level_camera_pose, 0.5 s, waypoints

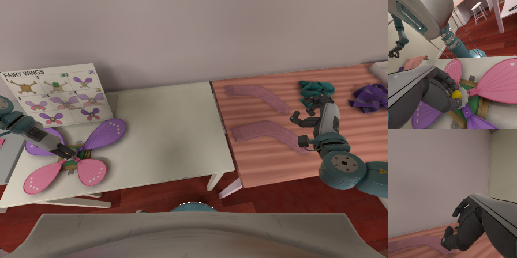R 344 378 300, -20 57 79, 64 -54 55, 17, tips 17 25 106, 17 70 108, 6 44 74. L -483 527 201, 0 100 -1, -92 1 40, 18, tips 14 -29 124, 24 -63 125, 7 -63 126. Base. Head 0 60. Camera 574, 0 87 50, 100 0 0
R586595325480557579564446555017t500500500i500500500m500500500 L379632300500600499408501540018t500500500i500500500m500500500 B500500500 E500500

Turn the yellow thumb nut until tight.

Rt500499500 L379632300500600500402500481029t501506500i500494500m500493500
